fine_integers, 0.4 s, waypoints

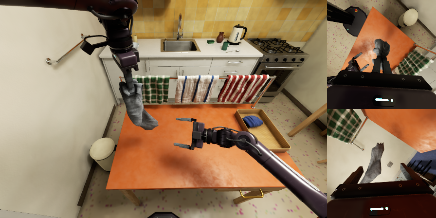R 486 -69 1085, 31 93 -22, -76 10 -64, 110. L 521 121 1337, 0 0 -100, 86 51 0, 6. Base. Head 0 46. Camera 137 -1 1605, 69 0 -72, 0 -100 0
48580,-6934,108452,-15071,9974,3788,10971,52139,12096,133687,15562,27273,68,567,0,0,0,0,8004

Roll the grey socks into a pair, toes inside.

49222,-5237,108238,-15544,10237,3646,10971,52546,12230,133775,17734,25950,69,0,19,-36,-1,-3,8003
